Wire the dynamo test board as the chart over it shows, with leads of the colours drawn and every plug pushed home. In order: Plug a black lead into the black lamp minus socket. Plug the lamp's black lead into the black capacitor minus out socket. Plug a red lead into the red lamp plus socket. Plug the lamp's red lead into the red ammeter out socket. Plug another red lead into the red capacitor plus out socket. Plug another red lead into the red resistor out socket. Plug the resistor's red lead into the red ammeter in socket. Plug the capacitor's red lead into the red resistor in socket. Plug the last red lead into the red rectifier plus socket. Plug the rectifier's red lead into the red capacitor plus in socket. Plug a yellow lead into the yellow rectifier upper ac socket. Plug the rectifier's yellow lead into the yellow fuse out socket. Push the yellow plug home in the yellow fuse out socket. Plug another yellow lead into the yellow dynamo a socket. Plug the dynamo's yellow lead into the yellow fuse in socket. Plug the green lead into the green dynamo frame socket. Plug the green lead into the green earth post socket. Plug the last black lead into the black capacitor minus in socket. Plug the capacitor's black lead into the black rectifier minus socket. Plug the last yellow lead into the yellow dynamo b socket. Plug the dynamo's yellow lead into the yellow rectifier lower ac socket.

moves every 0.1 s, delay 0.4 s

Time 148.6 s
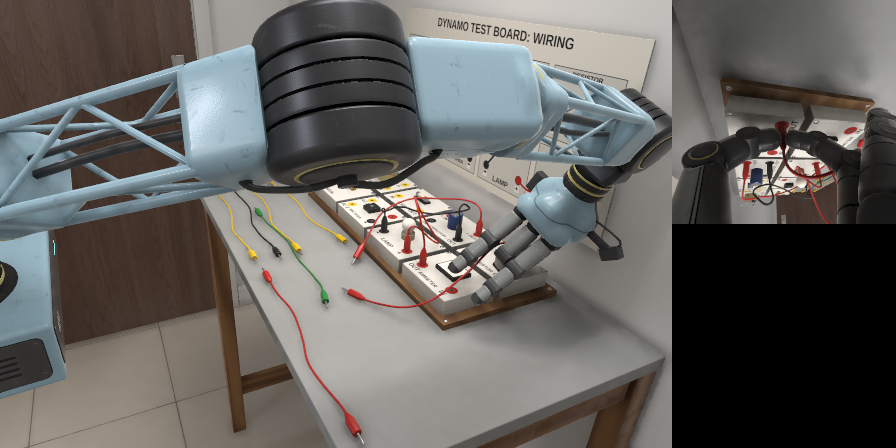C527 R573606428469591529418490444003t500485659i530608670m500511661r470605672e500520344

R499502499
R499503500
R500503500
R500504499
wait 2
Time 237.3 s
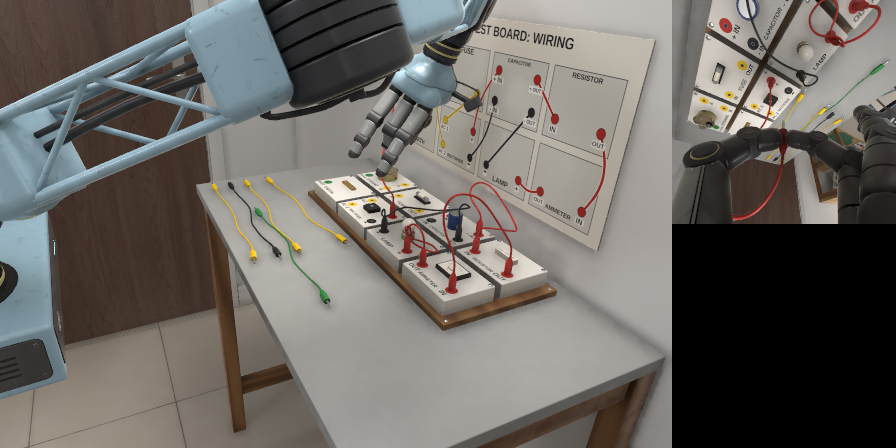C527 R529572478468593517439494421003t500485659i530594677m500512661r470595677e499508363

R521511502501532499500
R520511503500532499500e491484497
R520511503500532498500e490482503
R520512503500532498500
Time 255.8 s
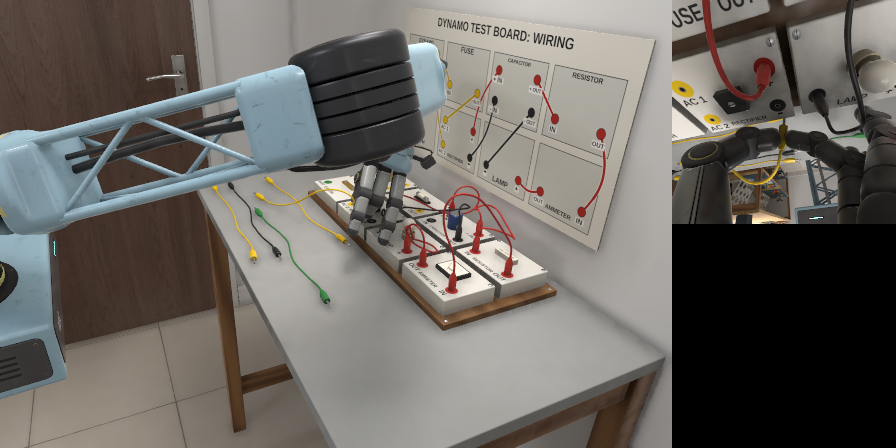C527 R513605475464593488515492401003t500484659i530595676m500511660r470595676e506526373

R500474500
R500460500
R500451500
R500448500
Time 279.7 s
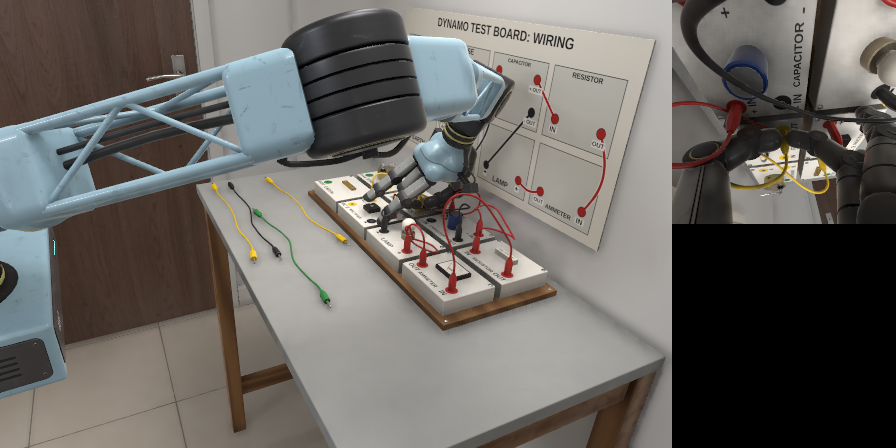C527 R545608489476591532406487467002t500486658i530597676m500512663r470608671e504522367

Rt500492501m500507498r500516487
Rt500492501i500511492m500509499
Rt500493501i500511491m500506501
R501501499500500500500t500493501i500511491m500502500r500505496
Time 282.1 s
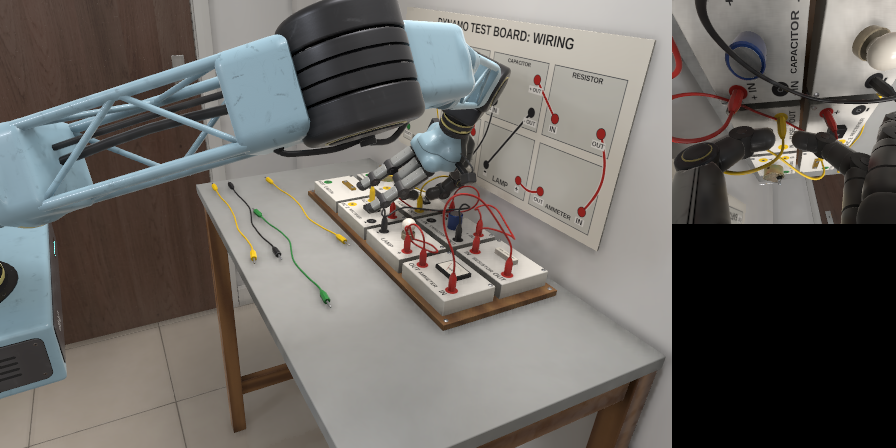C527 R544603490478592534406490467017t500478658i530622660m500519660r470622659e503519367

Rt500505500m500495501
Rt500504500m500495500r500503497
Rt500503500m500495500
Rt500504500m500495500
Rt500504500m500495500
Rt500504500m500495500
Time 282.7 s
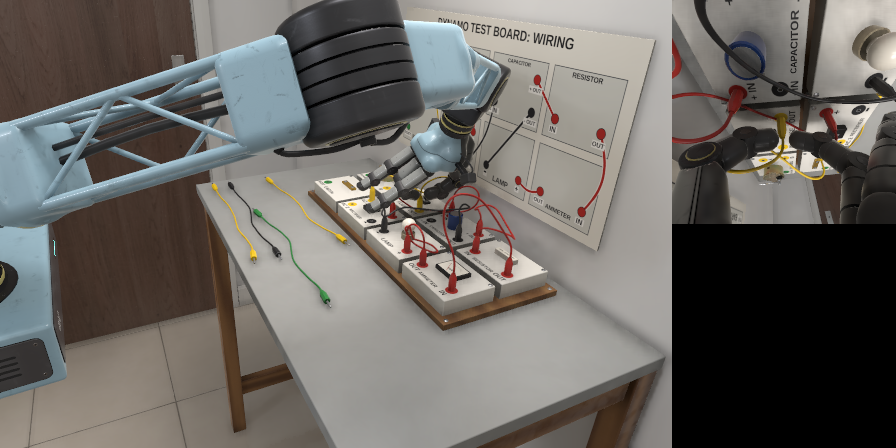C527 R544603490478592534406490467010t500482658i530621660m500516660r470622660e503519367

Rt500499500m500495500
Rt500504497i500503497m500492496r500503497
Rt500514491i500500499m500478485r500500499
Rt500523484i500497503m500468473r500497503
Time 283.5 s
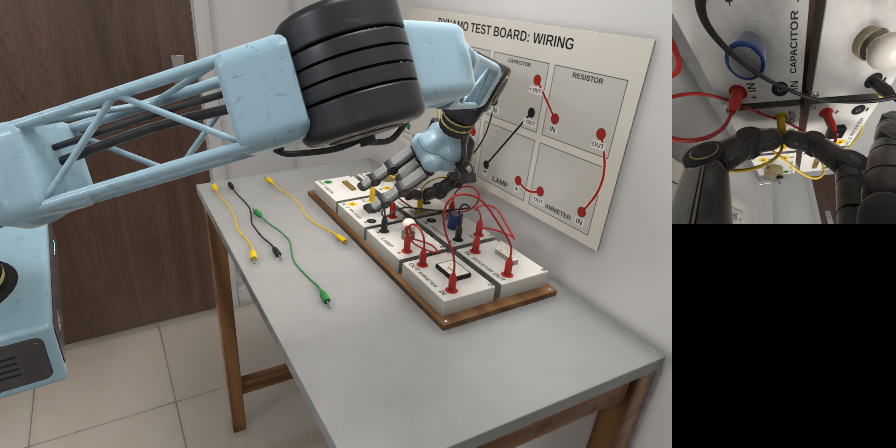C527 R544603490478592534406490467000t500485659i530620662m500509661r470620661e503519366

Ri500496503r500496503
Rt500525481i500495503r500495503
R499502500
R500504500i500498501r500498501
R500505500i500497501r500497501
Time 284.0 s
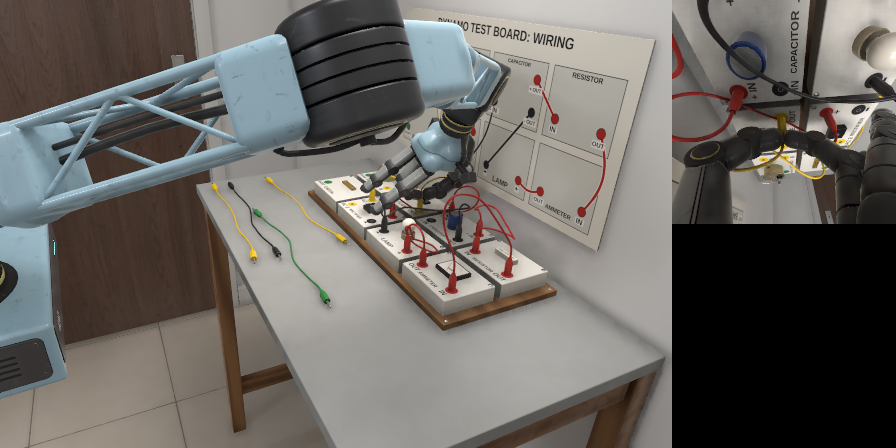C527 R544603490478592534406490467000t500486659i530610669m500509661r470610669e503519366

Ri500497502r500496502
R499506500
Ri500495502r500495503
Ri500499501r500495502
hold
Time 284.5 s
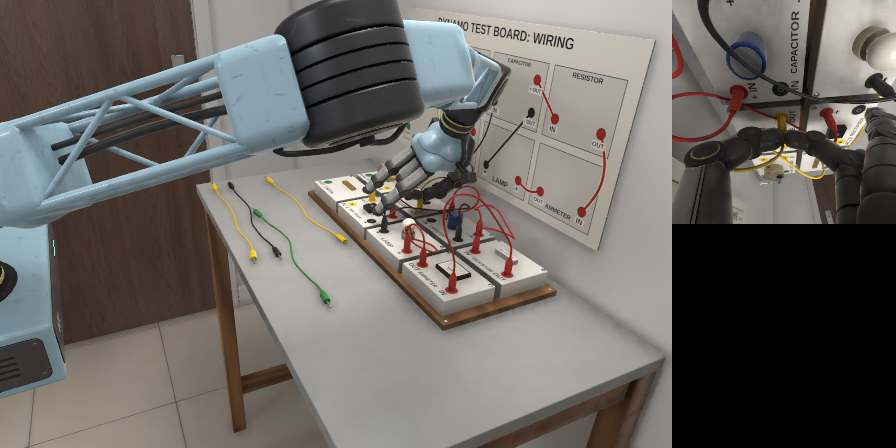C527 R544603490478592534406490467000t500486659i530606671m500509661r470606671e503519366

Ri500498501
Ri500503498r500497501
hold
Ri500501499
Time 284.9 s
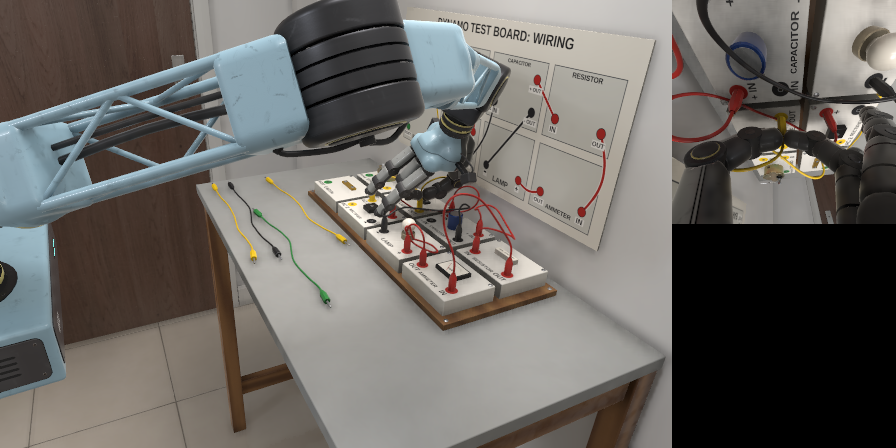C527 R544603490478592534406490467000t500486659i530602674m500510661r470598675e503519366

R500507500i500499500
R500509500
R499511500i500497501
R499511500i500496502
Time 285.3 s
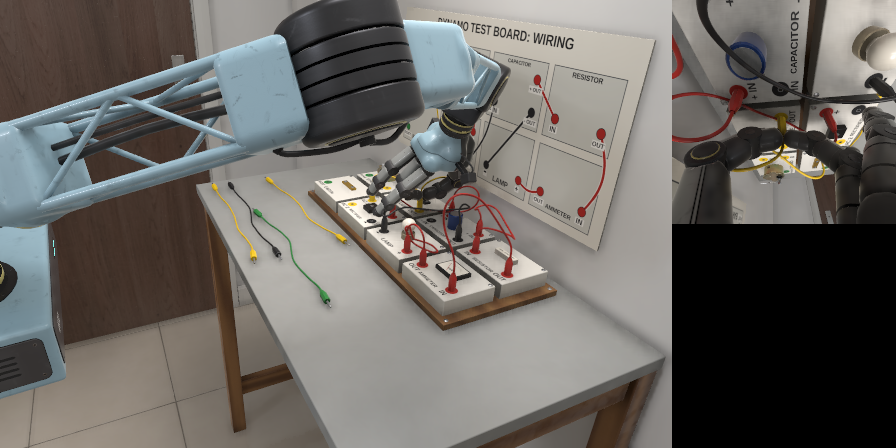C527 R544603490478592534406490467000t500486659i530604672m500510661r470596676e503519366

hold
Ri500496502
hold
hold
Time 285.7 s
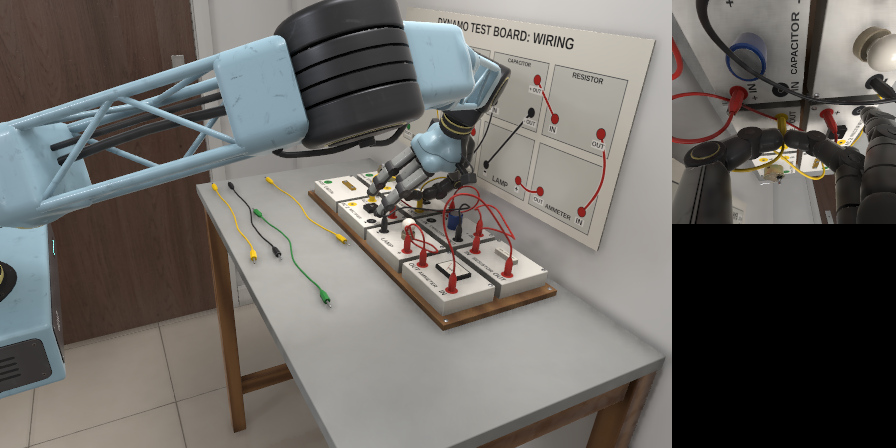C527 R544603490479591534406490467000t500487658i530602673m500510661r470595676e503519366

R499510501t500522484i500502499m500466472r500502499
R499508501t500511491i500513493m500481485r500514493
R499506500t500497498i500521487m500501496r500522487
R499505500t500492500i500519487m500509499r500520487
Rt500491501i500515489m500511500r500516489
Ri500511491r500511491
Rt500497501m500504501
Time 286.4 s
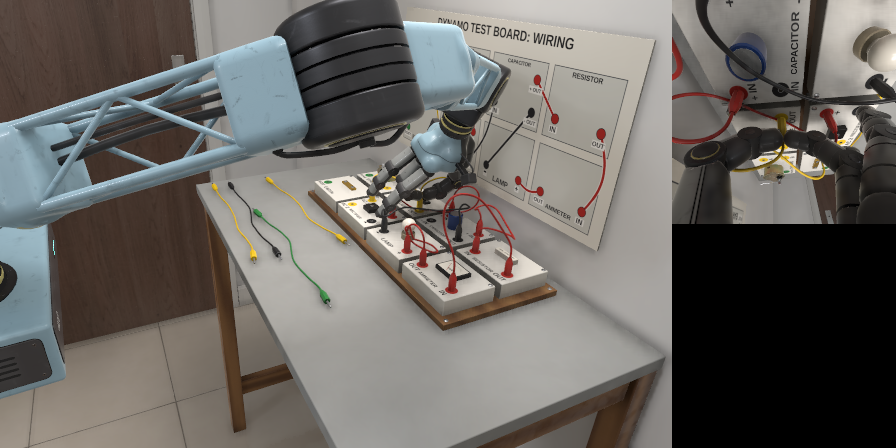C527 R544603490478591534406490467000t500486658i530599674m500510661r470598675e503519366

hold
R500500500499500500500r500505496
R500500500496501499500r500505496
R500500501494503497500
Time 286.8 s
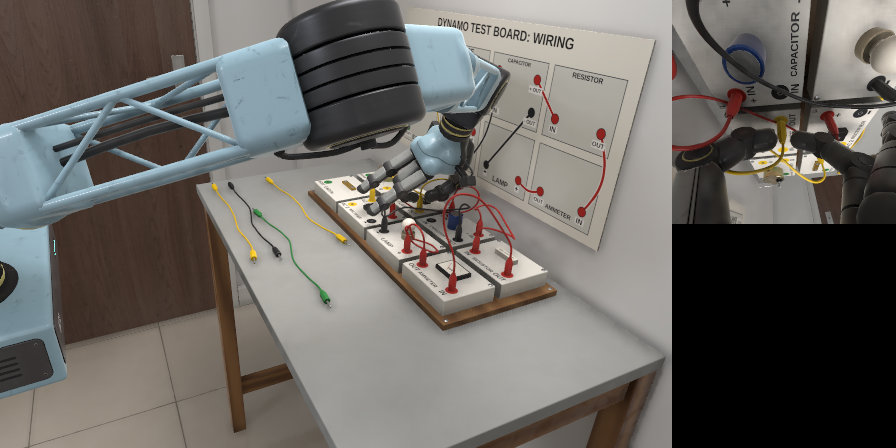C527 R544604490478592534406490467016t500479658i530621660m500519660r470622659e504520366

R500500501492504497500r500503497
R500499500491504497500
R500500500491504497500
R499499501492504497500
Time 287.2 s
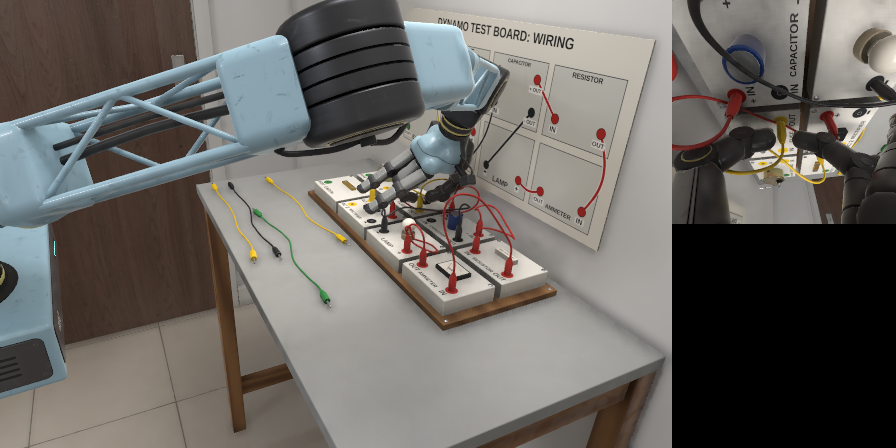C527 R544604489479592532406489468018t500478658i530624657m500520660r470622660e503519368

R500500500491504498500
R500500501491503498500
R500502500491503498500
R500502499491504497500
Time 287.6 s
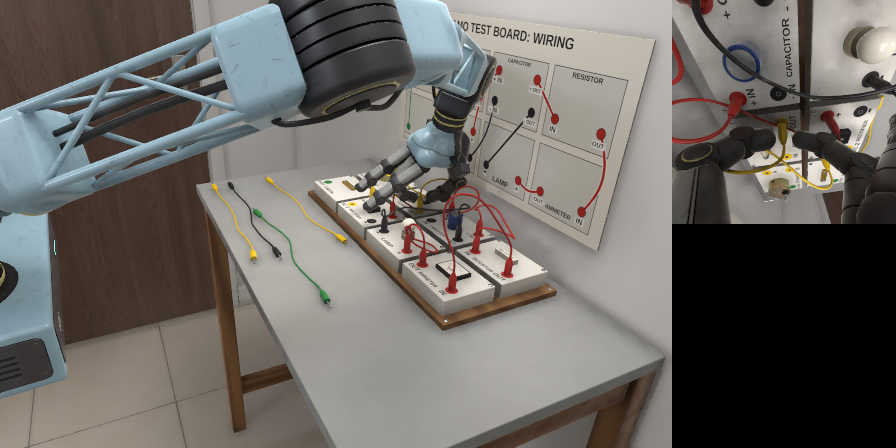C527 R544604490484596521404490475018t500478658i530624657m500520660r470624657e501513375

R500503498491504497500
R499504499491503498500
R499507498493503499500
R500509497495502499500
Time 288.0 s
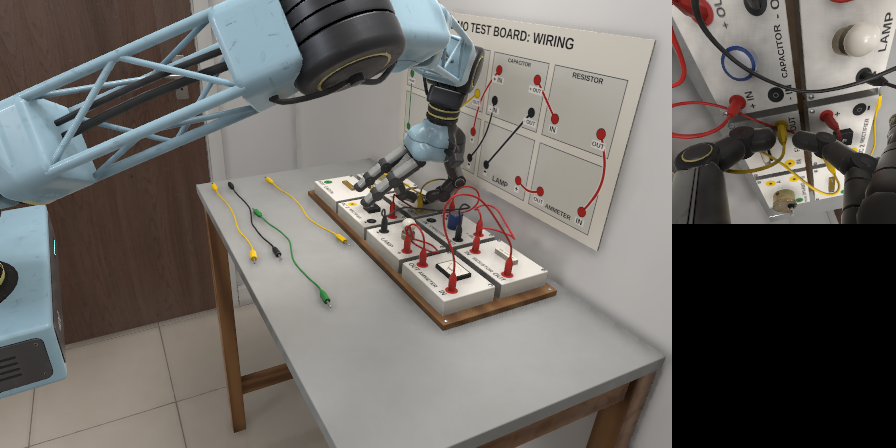C527 R544605489488599511402490480018t500478658i530624657m500520660r470625657e499509383

R500506497497501499500
hold
hold
hold
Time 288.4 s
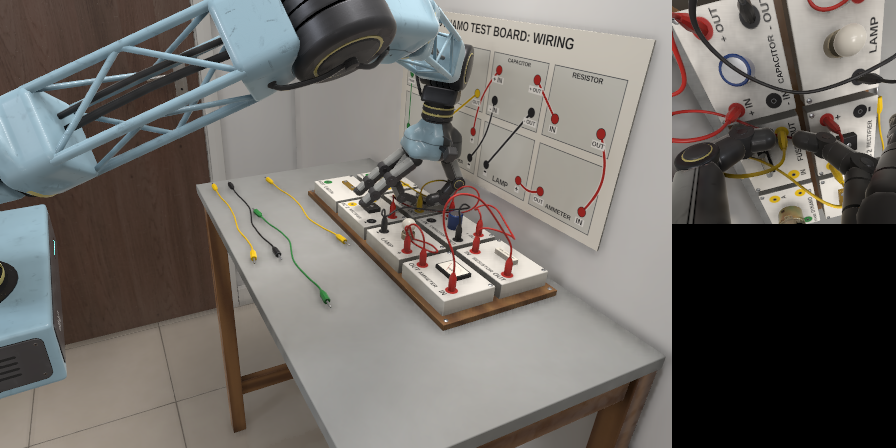C527 R544606489491600499401491487018t500478658i530624657m500520660r470625657e498508390

R500502500
R500504500
R500505501
R499504501
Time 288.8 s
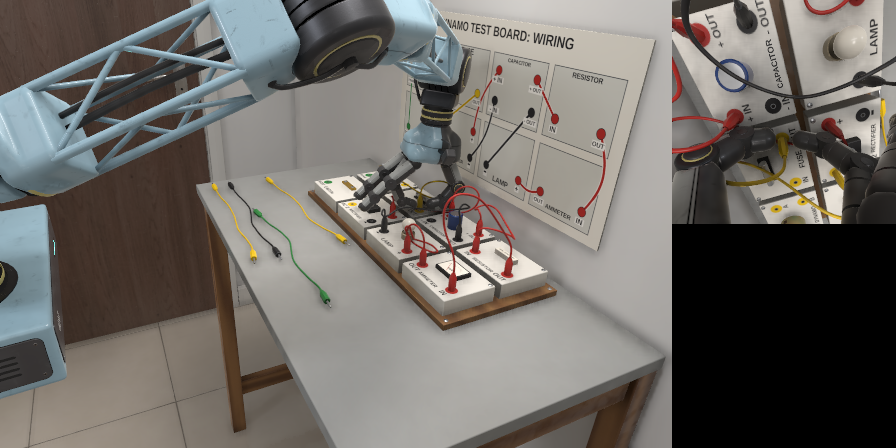C527 R544608488492600496401491489018t500478658i530624657m500520660r470625657e498508392

R499503501
R499501502
R499501505
R499501507
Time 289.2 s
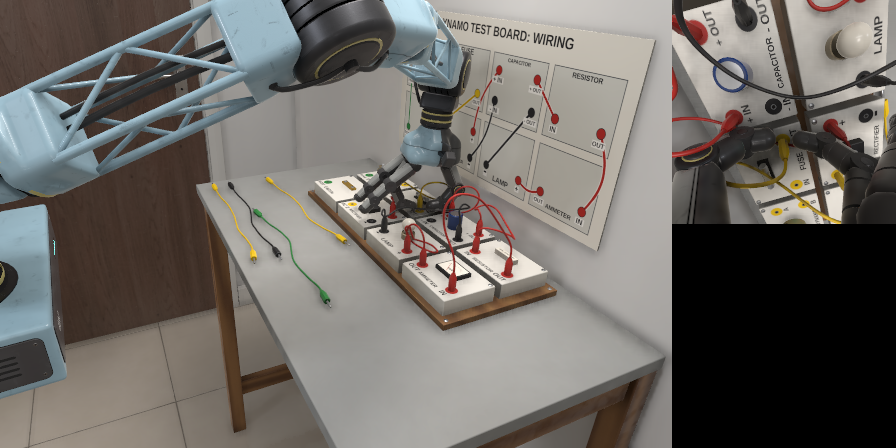C527 R544610488492600496401491489018t500478658i530624657m500520660r470625657e498509392

R499501507t500500499m500500499
R499501507
R499500507
R499500507
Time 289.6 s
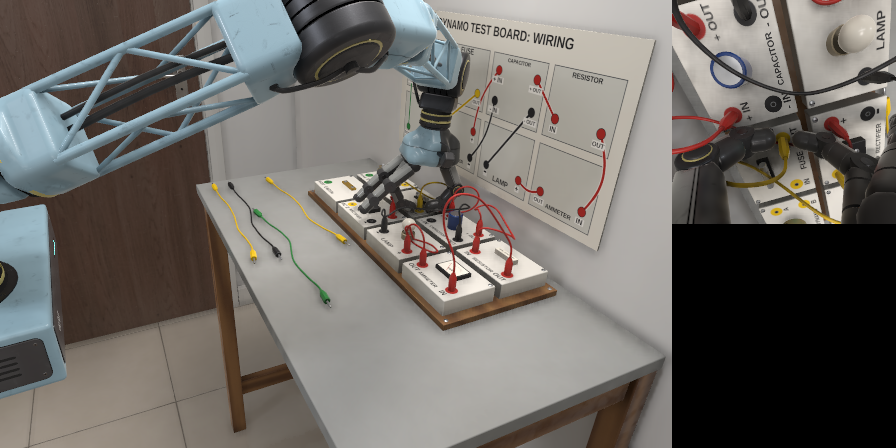C527 R544610489492600496401491489017t500478658i530624657m500520660r470625657e498509393

R499500506t500499501m500500501
R500500505
Rt500498501
hold
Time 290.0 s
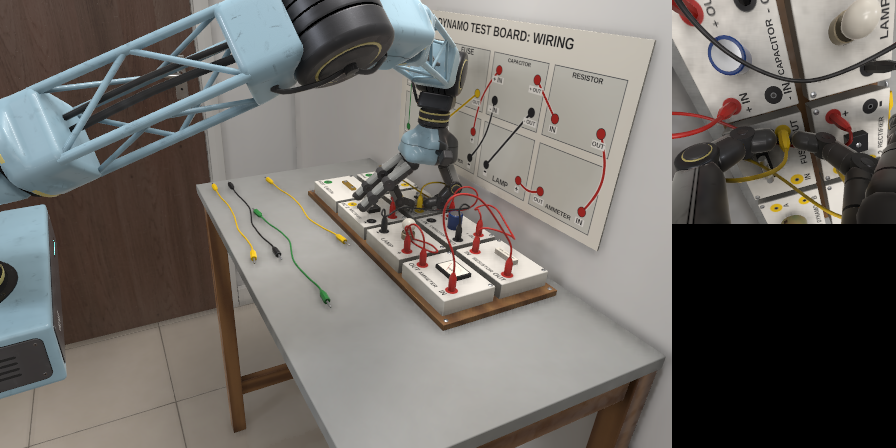C527 R543610492492600496401491488017t500479657i530624657m500519659r470625657e498510395

hold
R500494501501500500500t500501501m500498500
R500487500503500500500t500502499i500499501m500496498r500499501
R500486498506499501500t500507497i500494505m500489495r500494505
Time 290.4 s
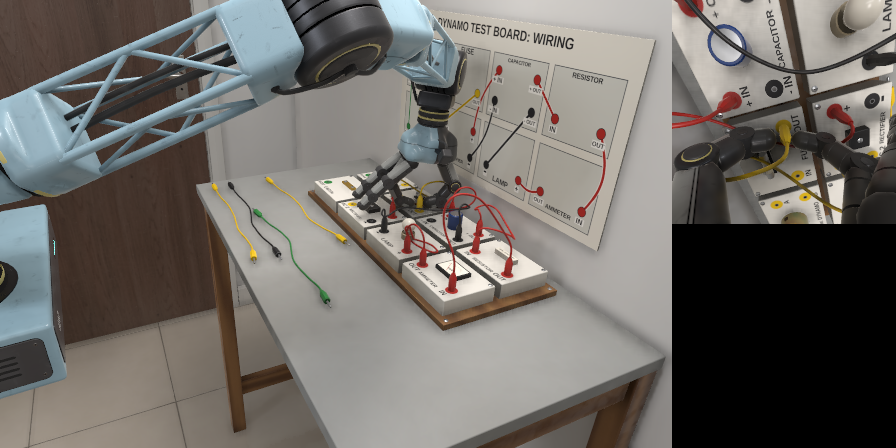C527 R543610493492600496401491488017t500479657i530624657m500519660r470625657e498510397

R500490496508498501500t500511494i500493506m500484491r500493506
R500494496509497501500t500500501i500501499m500502502r500501499
R500495496509497502500
R501496496510497502500m500508504
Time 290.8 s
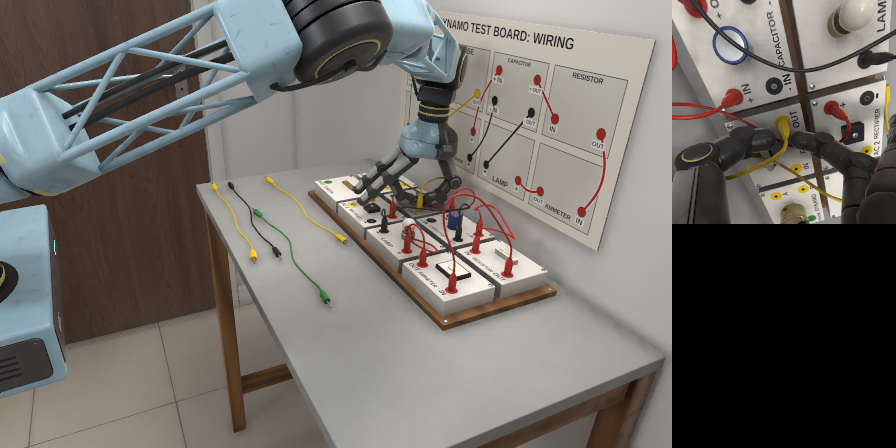C527 R543606493492600499401492488014t500479658i530624657m500517659r470624657e497509395

R501498496510498502500i500503498m500504502
R501497495510498502500m500501500
R500498496509497502500
R501499496509497502500
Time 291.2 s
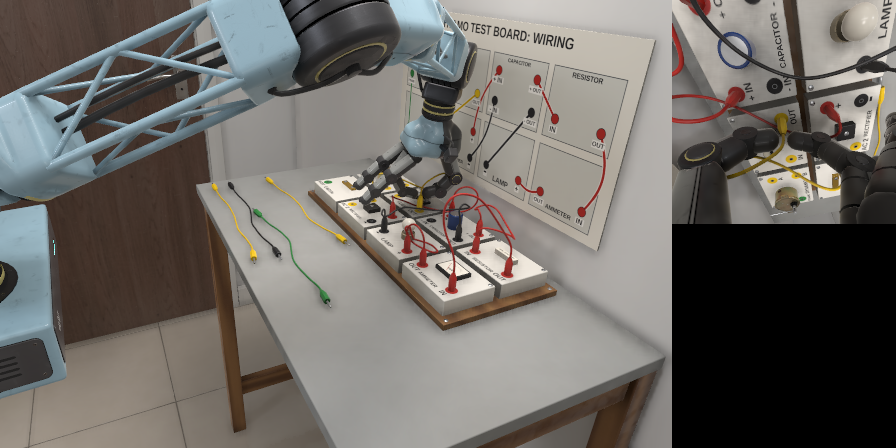C527 R543604492489599511402491482010t500481657i530623658m500515659r470623658e499508385

R500499497508497503500
R501499497
hold
hold
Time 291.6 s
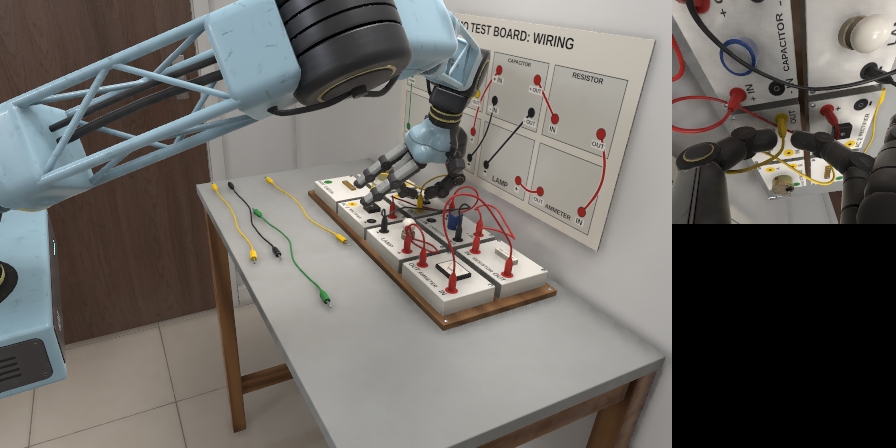C527 R544603490487596523403492478014t500480658i530625657m500518660r470624657e500510374

hold
R500500499
hold
hold
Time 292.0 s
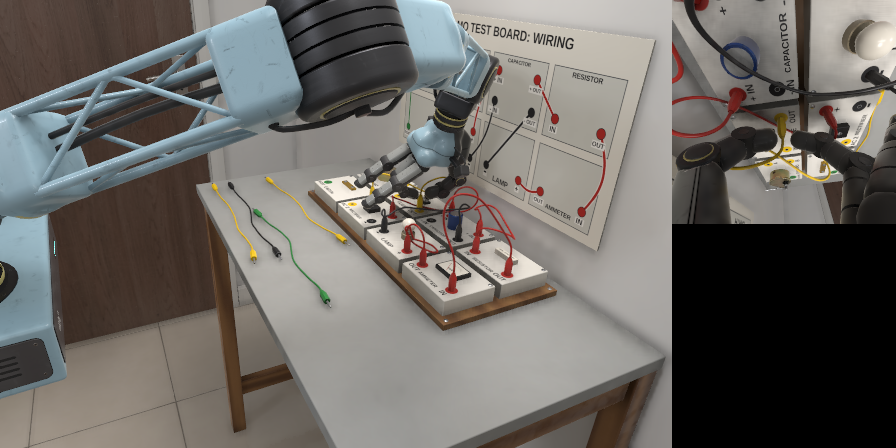C527 R544602490484594529404491475014t500480658i530625657m500518660r470624657e501513369

Rt500502500m500498500
Rt500506500m500495500
hold
Rm500495500
Rt500504500m500495500
Rt500499500m500495500
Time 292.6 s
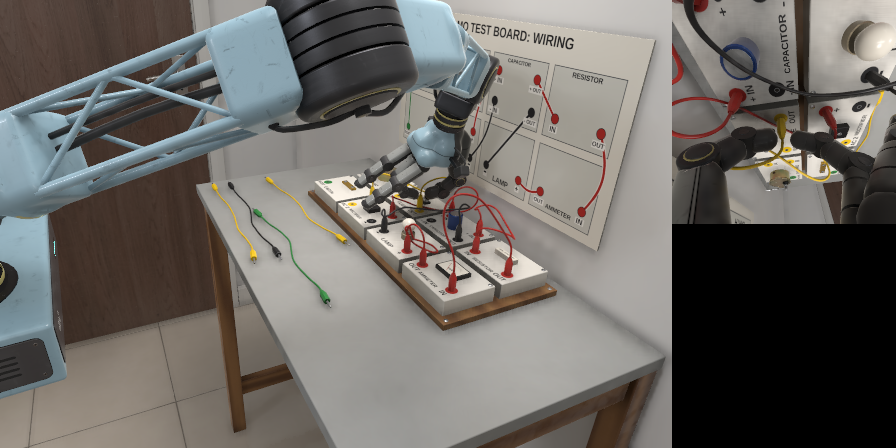C527 R544602490484594529404491475013t500480658i530625657m500517660r470624657e501513369

Rm500495500
Rm500495500
Rt500500499m500499499
Rt500510495i500498502m500486491r500497503
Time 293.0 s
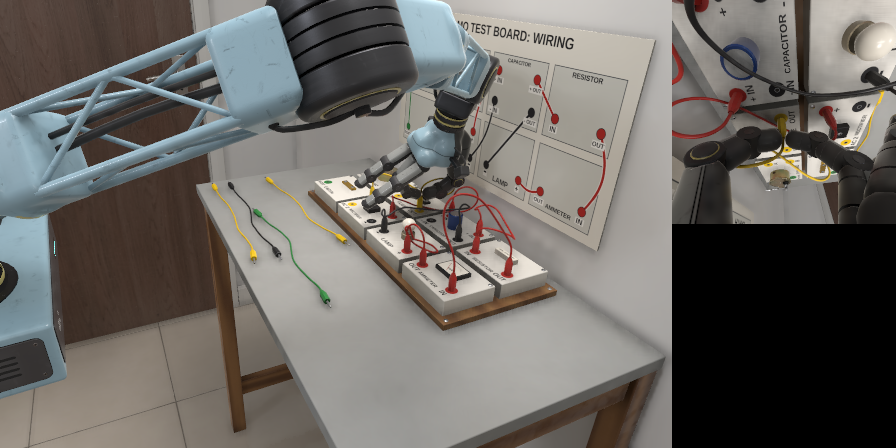C527 R544602490484594529404491475001t500486658i530625657m500511660r470624657e501513369

Rt500519488i500494505m500474480r500493506
Rt500525483i500492507m500466470
Ri500492507r500492506
Ri500492506m500464469r500492506
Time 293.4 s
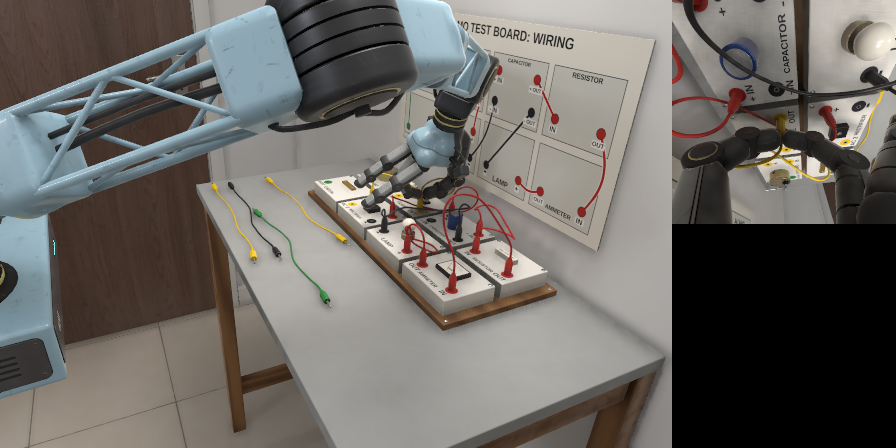C527 R544602490484594529404491475000t500484658i530625657m500508660r470624657e501513369

Rt500525482i500492506r500492506
Ri500492505r500492505
Ri500492505m500463468r500492505
Rr500492505
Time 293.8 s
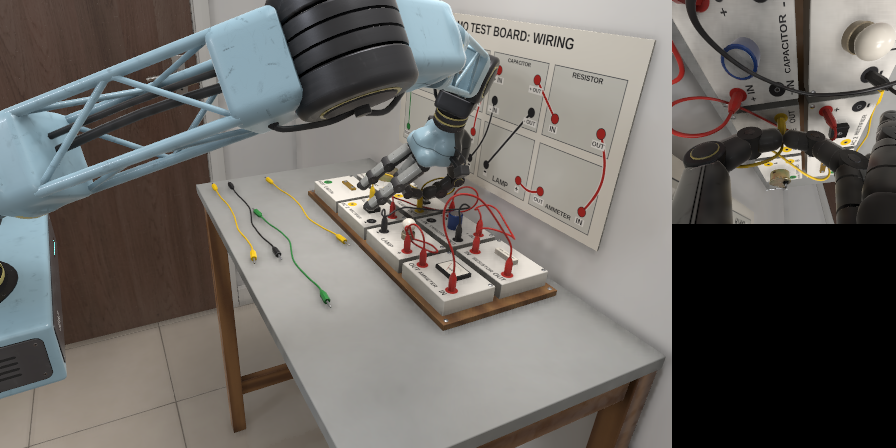C527 R544602490484594529404491475000t500486658i530617664m500509661r470616664e501513369

R500502500t500525481i500493504r500492505
R500503500i500494504r500492504
R500504500
R500505500
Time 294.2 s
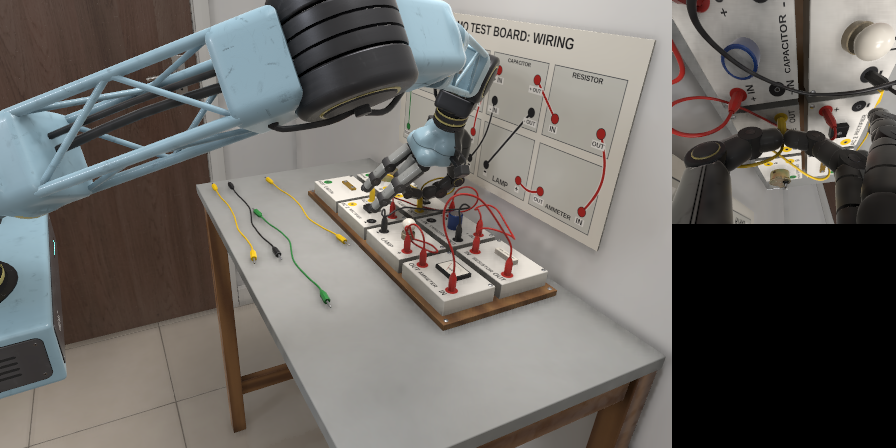C527 R544602489484594529404491475000t500487659i530607670m500509661r470607670e501513369

R500506500500500500500i500500499r500496501
hold
R499505500
Ri500496502
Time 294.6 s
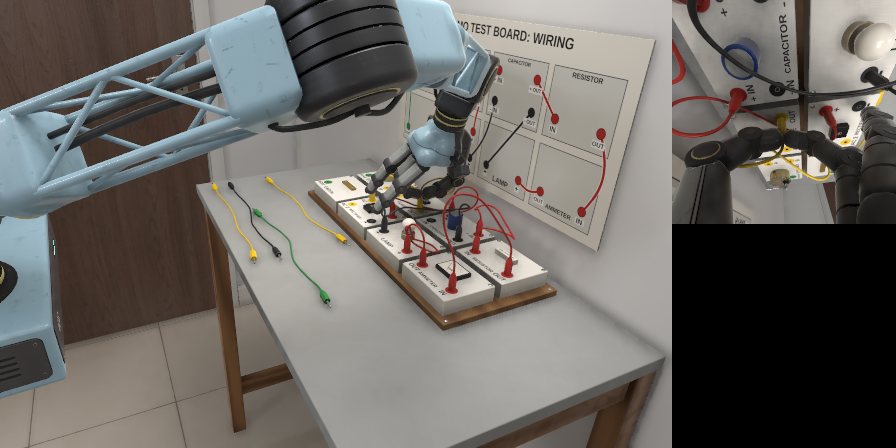C527 R544602489484594529404491475000t500487659i530601674m500509661r470598675e501513369

Ri500494503
R500504500
hold
hold
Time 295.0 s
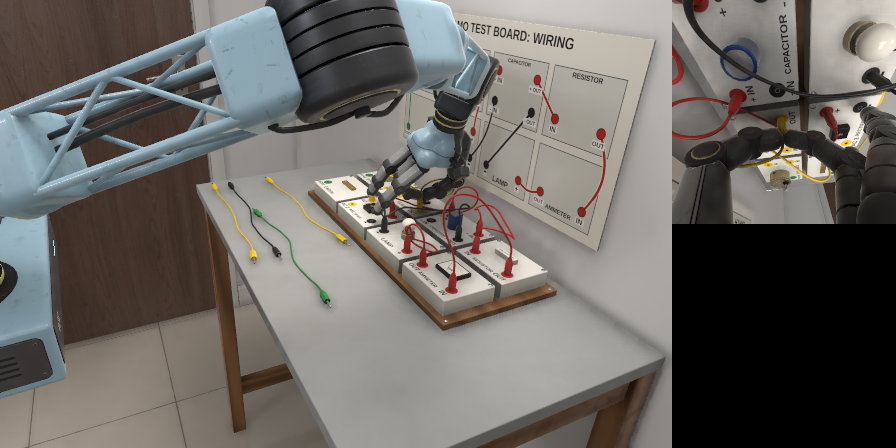C527 R544603489484594529404492475000t500487659i530601673m500509661r470594676e501513369

R499507500
R499509500
R500510500
R500512500
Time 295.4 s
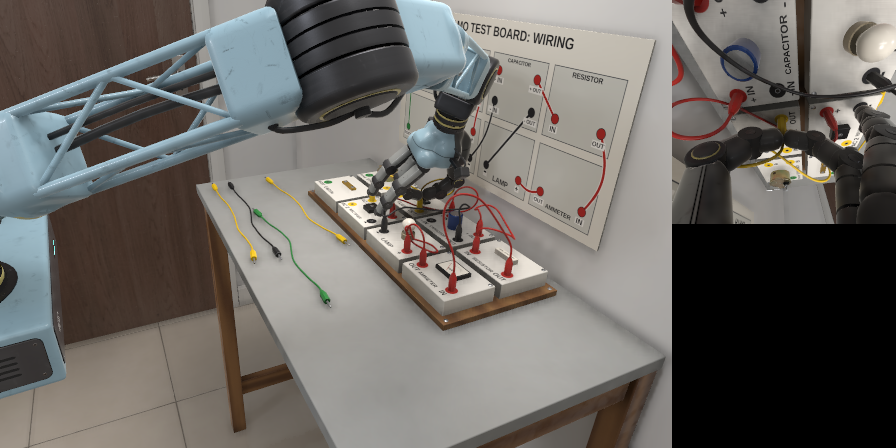C527 R544603489484594529404492475000t500487659i530596676m500509661r470594676e502514369

hold
hold
R499512500
hold
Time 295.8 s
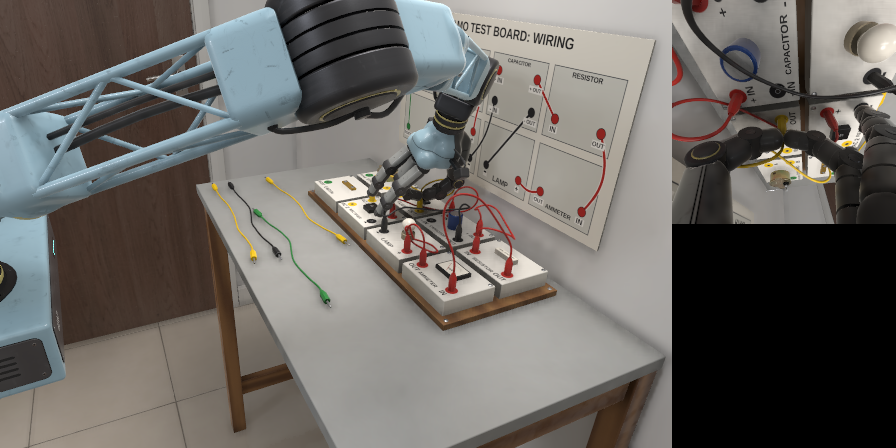C527 R544603489484594530404492475000t500487659i530595676m500509661r470594676e502514369

hold
R499510500t500522484i500502499m500465472r500503499
R499507500t500511491i500513493m500481485r500512494
R499506500t500497498i500517491m500502496r500522488
R500505500t500492500i500521487m500510499r500521487
Rt500491501i500516489m500512500r500516489
Rt500492501i500510492r500512490
R499499500t500497500i500508493m500504501
Rr500505496
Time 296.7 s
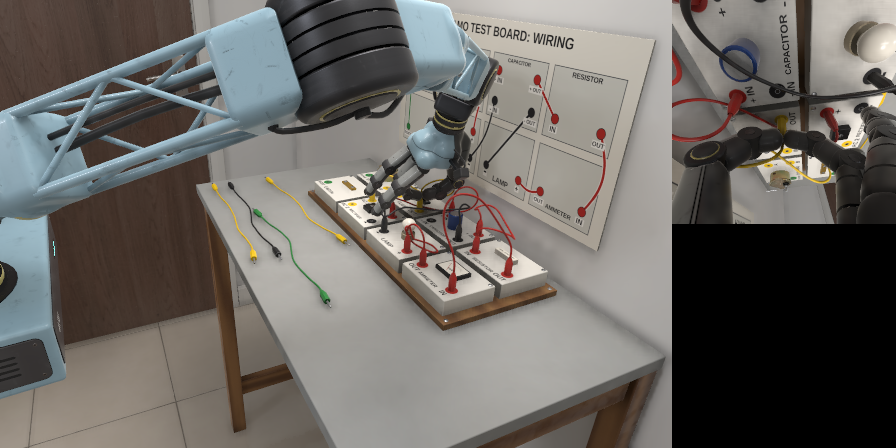C527 R544603490484594530404492475000t500486658i530605671m500509660r470605671e502514369

R500498498m500499500
R502492491
R504483483
R505472480
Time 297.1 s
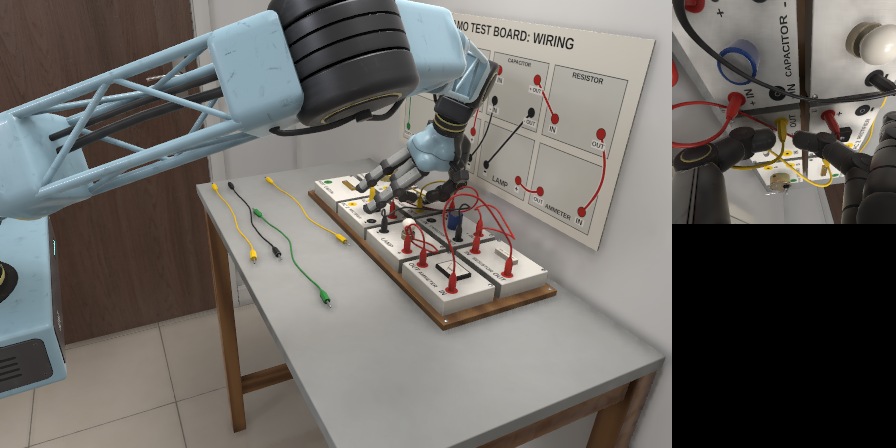C527 R544604489484594529404491475018t500478658i530620661m500520660r470621660e502514369

R505464482
R503456486
R501454490500498500500
R495464500499491500500
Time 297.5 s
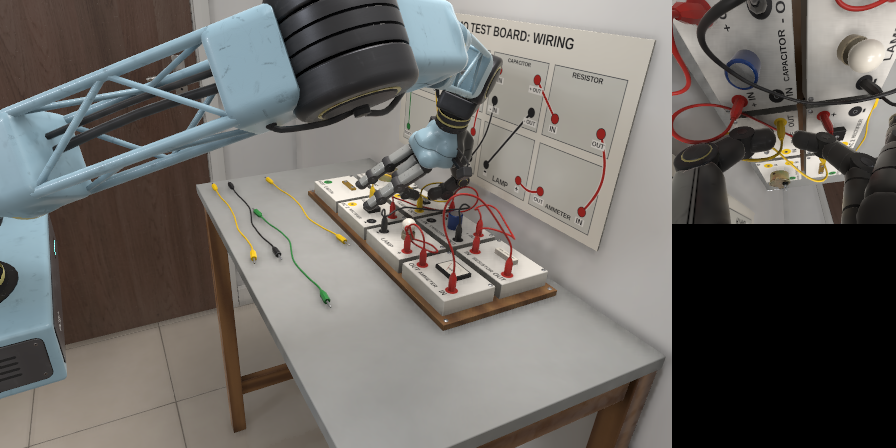C527 R545601486484594529404491475018t500478658i530624657m500520660r470625657e501512366

R487479510497484499500
R479491520495476498500
R473496525495469497500
R470500527495465497500
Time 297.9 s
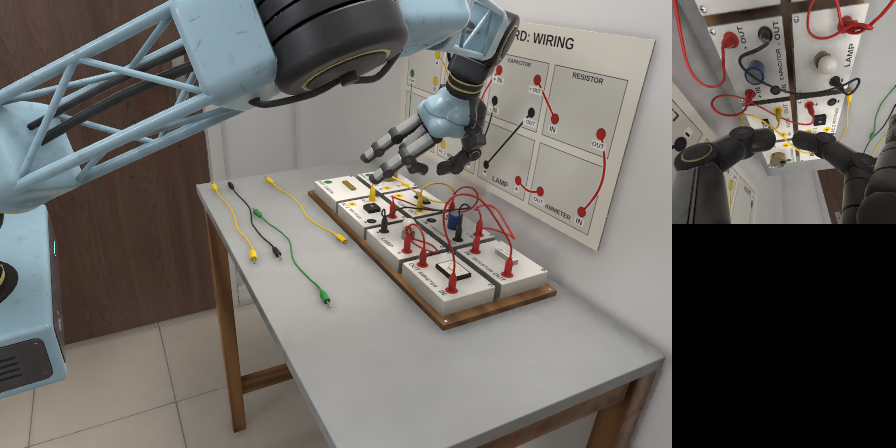C527 R546583479484594529404492474018t500478658i530624657m500520660r470625657e497504361

R469501527495464496500
R468500527496464495500
R468500528496464495500
R468501527497464494500
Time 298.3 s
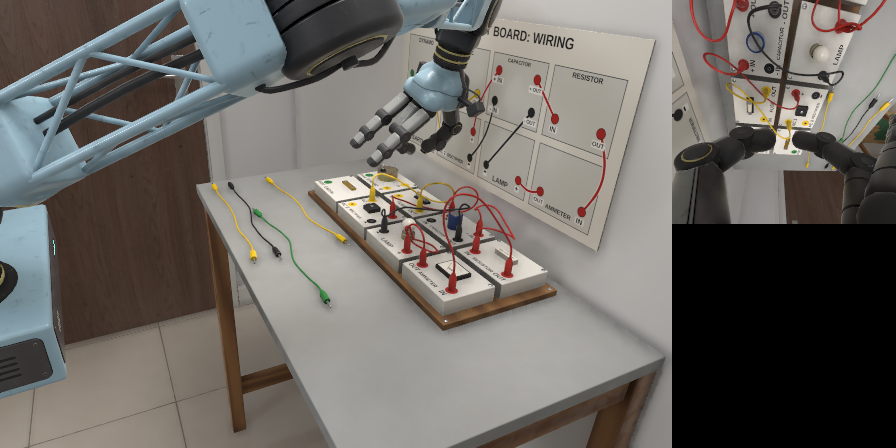C527 R538576486479596518418492443018t500478658i530625657m500520660r470625657e497504371

R468501527498464494500
R467501526499464494500
R468502527500464494500
R468503526501464494500
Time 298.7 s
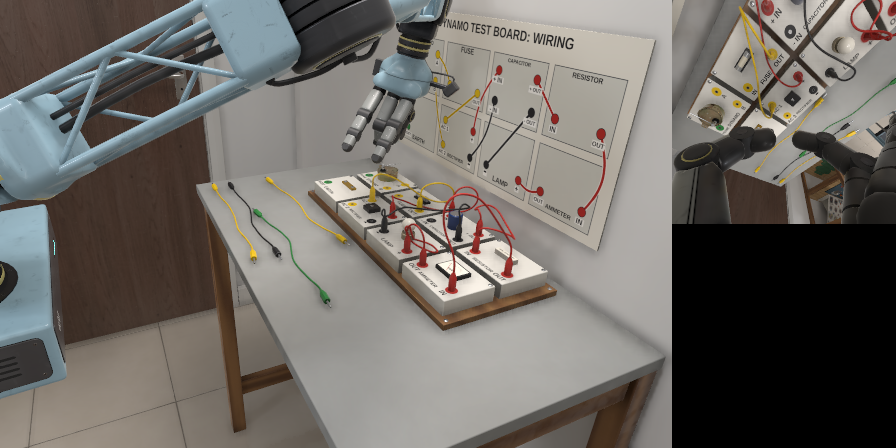C527 R524577497481598500459492409017t500478658i530625657m500520660r470625657e497505388

R468502525502464494500
R467503525503464494500e497503513
R467503526504464495500
R468506526505465496500
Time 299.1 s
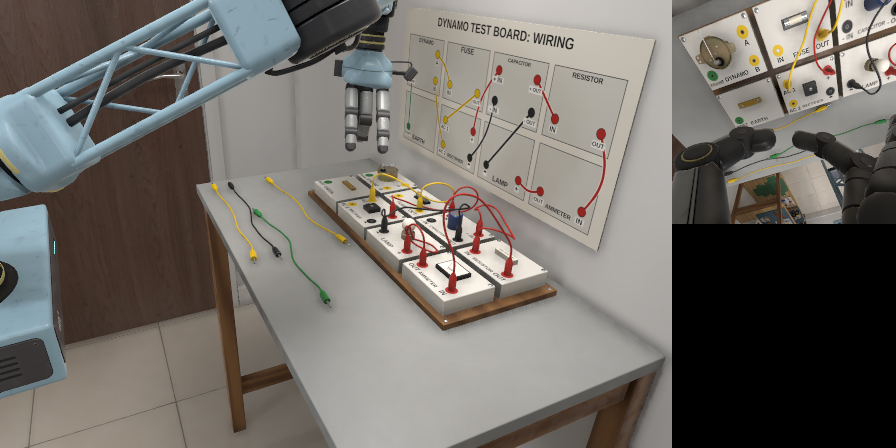C527 R510577509493599491513492401017t500478658i530625657m500520660r470625657e494504401

R468509525505465496500
R468517524506464497500
R469525525506464498500
R470532525506464499500
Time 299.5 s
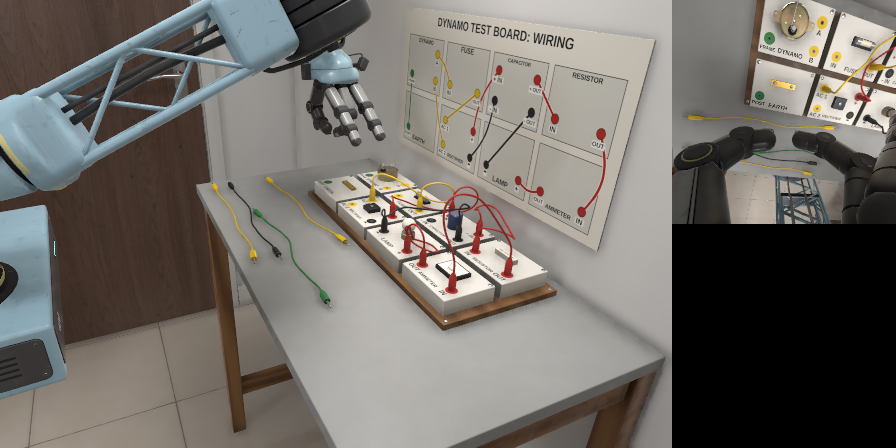C527 R496579520506600495562492422017t500478658i530625657m500520660r470625657e492505407

R469535525507464500500
R468536525507464501500e511538508
R470536524507465501500
R472534524507467502500
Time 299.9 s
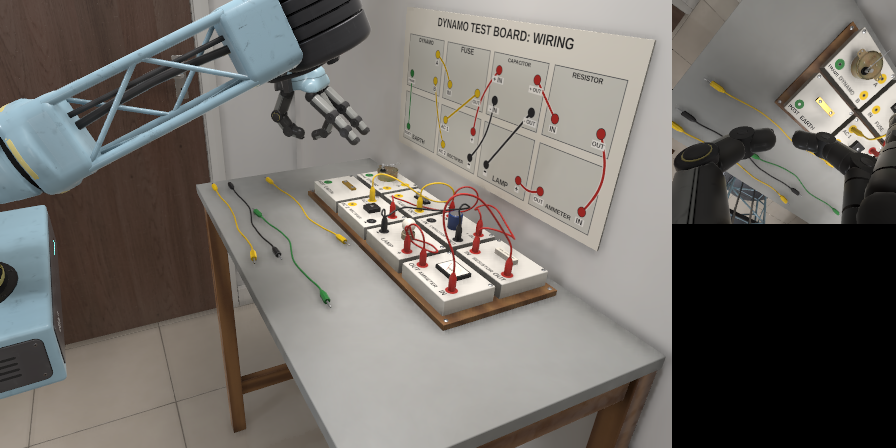C527 R483586531511599507594492465017t500478658i530625657m500520660r470625657e493510412

R475530520506471503500
R483525514504480502500
R491519508502489501500
R497510503501496501500
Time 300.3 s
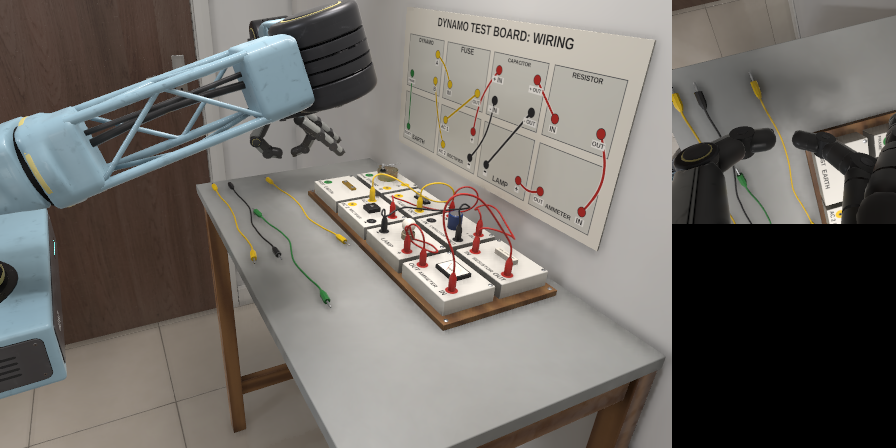C527 R469601542504598520598492519017t500478658i530625657m500520660r470625657e497525416

R500503501501499501500
hold
hold
R496506504
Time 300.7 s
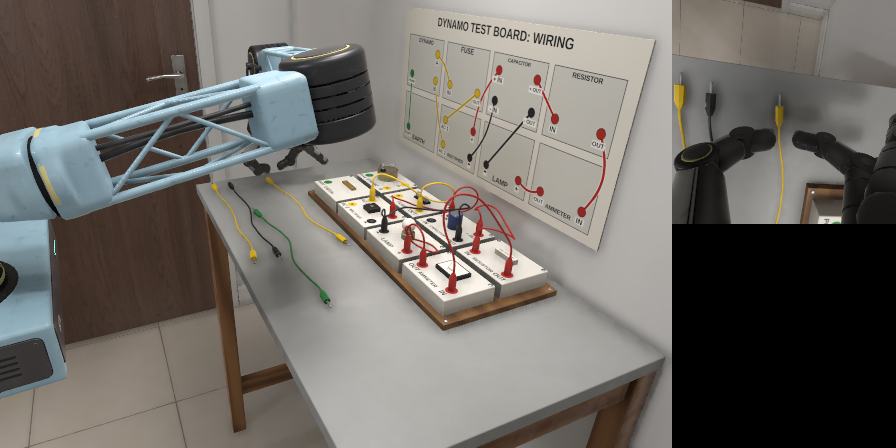C527 R460612549494597525587492549017t500478658i530625657m500520660r470625657e498536421

R493512508
R493514508
R496512505
R499511502e500509503
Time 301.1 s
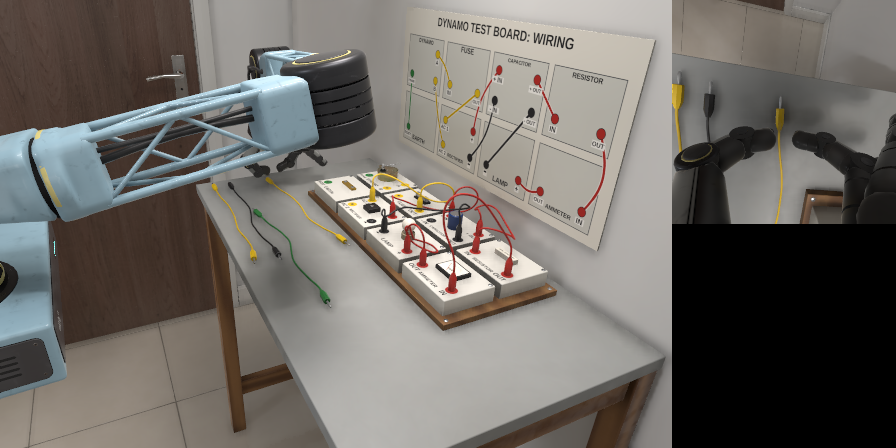C527 R460613550493596526586493550017t500478658i530625657m500520660r470625657e498537420

R499510501
R499506500
hold
R500501500
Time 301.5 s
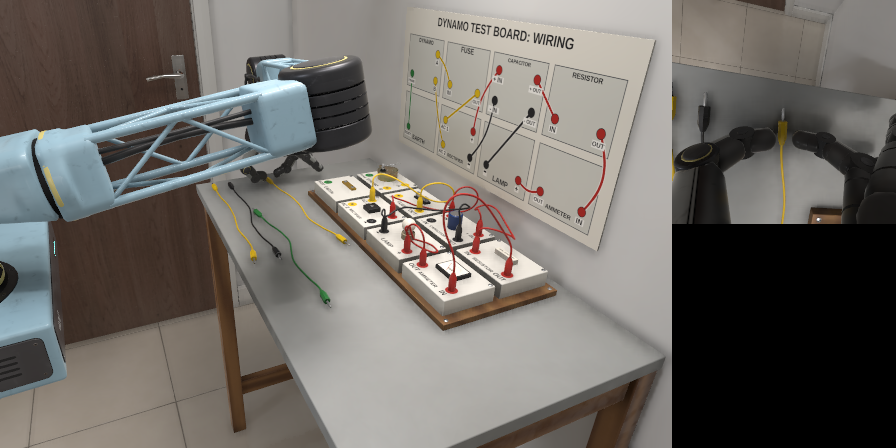C527 R458618553493596526586493550017t500478658i530625657m500520660r470625657e497540424

hold
Rt500500501m500498500
R500499500t500504501m500495500
R500498500
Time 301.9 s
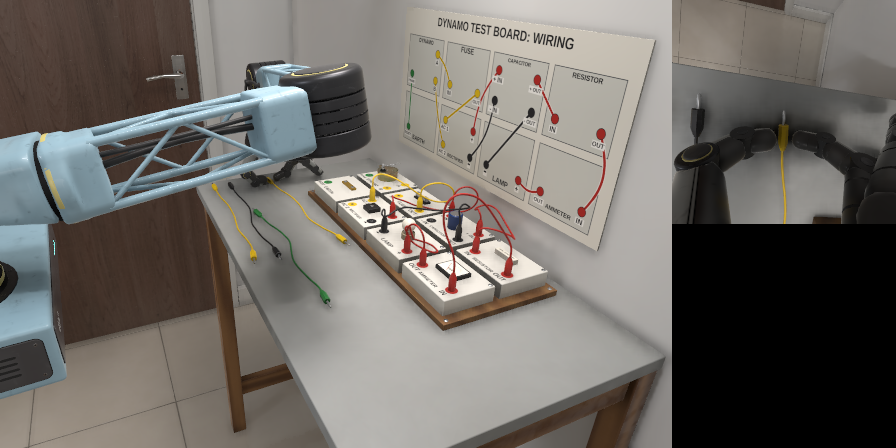C527 R458621553493596526587493550017t500479657i530625657m500520660r470625657e497542424

R500498500t500504500m500495500
Rt500504500m500495500
Rt500504500m500495500
Rm500495500
Rt500500499m500497499
Rt500501498i500496503m500495497r500496503
